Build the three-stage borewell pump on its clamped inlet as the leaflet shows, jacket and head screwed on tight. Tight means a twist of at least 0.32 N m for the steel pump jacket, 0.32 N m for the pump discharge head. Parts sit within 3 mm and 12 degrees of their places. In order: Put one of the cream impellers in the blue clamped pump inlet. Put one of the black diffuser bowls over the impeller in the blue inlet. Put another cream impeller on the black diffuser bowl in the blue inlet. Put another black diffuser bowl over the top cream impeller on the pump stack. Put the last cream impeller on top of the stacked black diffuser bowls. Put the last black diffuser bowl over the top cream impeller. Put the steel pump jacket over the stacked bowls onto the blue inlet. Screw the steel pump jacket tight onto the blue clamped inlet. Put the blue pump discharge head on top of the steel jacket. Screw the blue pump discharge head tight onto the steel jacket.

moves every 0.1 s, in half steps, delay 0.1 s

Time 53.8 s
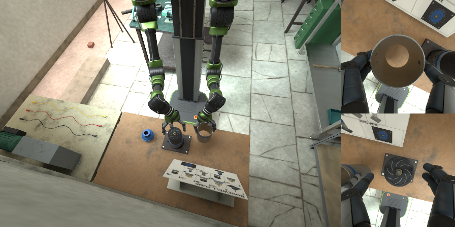C561 R483729340502593464400499493107t500437645i512561646m488561646e456707439 L531746346506593463401500485090t500554645i512447646m488446647e554727449

R498446504e499446498 L500442503e499446498
R499446506e499446498 L498442504e499446496
R498446504e500446497 L498442504e499446496
R498446504e500446497 L498444504e499446498
R500446503e500444497 L500442503e499446498
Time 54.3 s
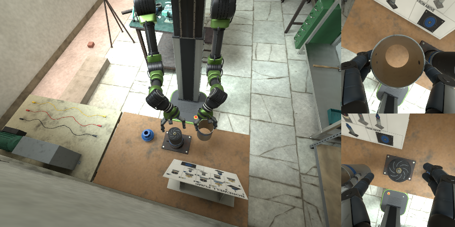C561 R482716340502593464400499493107t500437645i512561646m488561646e456693439 L531733345506593463401500485090t500554645i512447646m488446647e554713448

R500446503e500444497 L500442503e499446498
R500444503e500444497 L498438504e499446496
R498446504e500446497 L498440504e499446496
R498446504e500446497 L498442504e499446496
R498446504e499446498 L499442506e500446497
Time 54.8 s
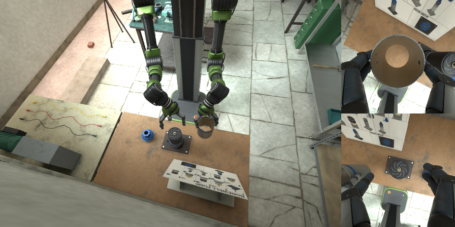C561 R483705340501593464400499493107t500437645i512561646m488561646e456682439 L531722345506593463401500485090t500554645i512447646m488446647e554702448

R498446504e500444497 L499442506e499446498
R498448504e499444498 L498444504e499446498
R499456506e500446500 L500450503e500446500
R499466506e500456500 L498462504e500456500
hold
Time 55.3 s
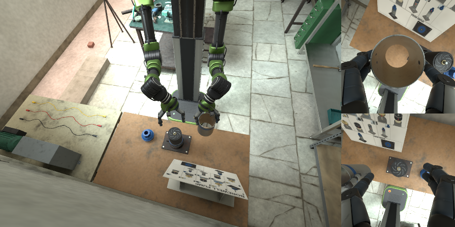C561 R482696340502593464400499493107t500437645i512561646m488561646e456673439 L531712345506593463401500485090t500554645i512447646m488446647e554693449

hold
R500496503
hold
L500490503
R498496504
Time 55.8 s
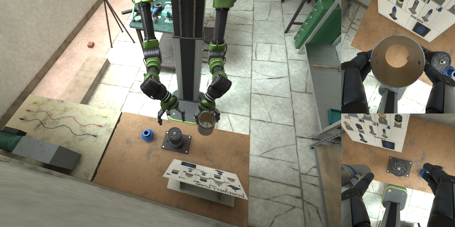C561 R483694340502593464400499493107t500437645i512561646m488561646e456670440 L531710345506593464401500485090t500554645i512447646m488446647e554689449

hold
R497488510
R495468524
R484462536500504500500 L495486504499498498500
R464486546498514501500 L485466503499492498500
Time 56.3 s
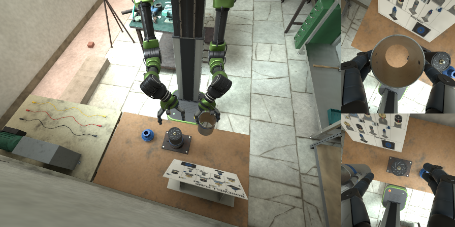C561 R482691341502593464400499493107t500437645i512561646m488561646e455671441 L531710345506593464401500485090t500554645i512447646m488446647e554689449

R443524547497524500500 L463452500500488500500
R431564538497528500500 L429458497498484501500
R424586528499530498500t500509500i500492500m500493500 L398476495500482500500
R425600523499530498500t500514500i500487500m500488500 L379490494500480500500
R425604520497530500500t500514500i500487500m500488500 L374496490500480500500
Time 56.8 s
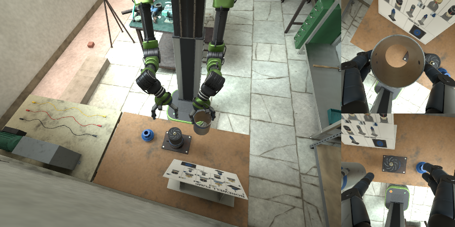C561 R472698348496593464400499508103t500439645i512559646m488559646e452678450 L522705344509593464403500476090t500554645i512447646m488446647e550688446

R428606520498530501500t500503500i500498500m500498500 L374500490498482501500
R428604520498532501500t500513500i500490500m500490500 L375500492498482501500
R430604519498532501500t500504500i500495500m500495500 L379502494498482501500
R430604519496530501500t500503500m500495500 L389502494498484501500
R430604519497530502500 L408502496497486500500
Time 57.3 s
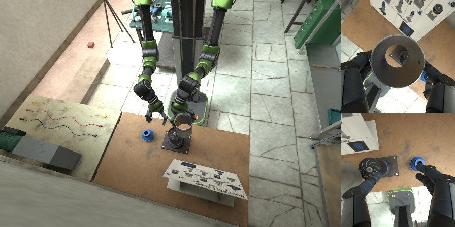C561 R454723352487593465406500533071t500457645i512544646m488545646e448685464 L493706341515593466408501461090t500554645i512447646m488446647e537684438

R428604520497530502500 L433500497497490500500
R430602519498530501500 L463498500
R431604521497530500500
R434600518496530501500
R439594518497528502500
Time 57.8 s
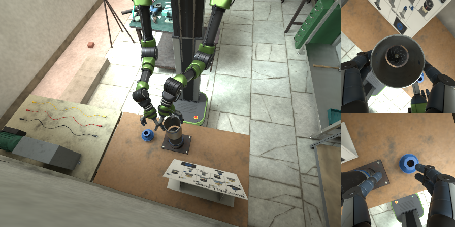C561 R440743354480592467414500551071t500456645i512544646m488544647e446687468 L481707340517593467410501456090t500554645i512447646m488446647e532681436

R449576515497524502500
R462554513498518501500
R479530508
hold
hold
